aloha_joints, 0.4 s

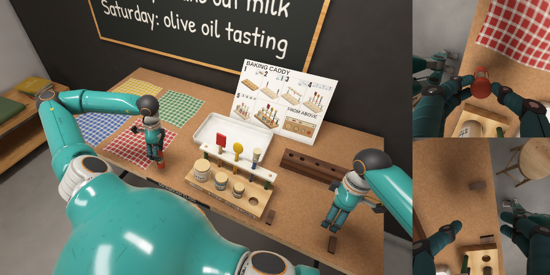R joints 79 102 -46 123 106 -90 -131, 390 -349 168, -1 0 -100, -100 7 1, 60, tips 0 -39 145, 12 38 146, -12 38 146. L joints 75 91 -48 134 -84 88 82, 362 278 106, 0 0 -100, 95 32 0, 25, tips 0 23 145, 12 -19 146, -12 -21 147. Torso joints 420. Base. Camera -83 -200 828, 61 35 -71, 50 -86 0
[1.310, 1.590, -0.834, 2.344, -1.469, 1.530, 1.433, 0.20, 0.000, 0.023, 0.145, 0.012, -0.019, 0.146, -0.012, -0.021, 0.147, 1.374, 1.774, -0.806, 2.141, 1.847, -1.577, -2.285, 0.48, 0.000, -0.039, 0.145, 0.012, 0.038, 0.146, -0.012, 0.038, 0.146, 0.420, 0.000, 0.000, 0.000]

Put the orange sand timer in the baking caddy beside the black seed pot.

[1.509, 1.470, -0.816, 2.325, -1.349, 1.678, 1.573, 0.08, 0.000, 0.011, 0.141, 0.012, -0.010, 0.144, -0.012, -0.010, 0.144, 1.378, 1.778, -0.803, 2.142, 1.851, -1.579, -2.286, 0.48, 0.000, -0.040, 0.145, 0.012, 0.038, 0.146, -0.012, 0.038, 0.146, 0.418, 0.000, 0.000, 0.000]
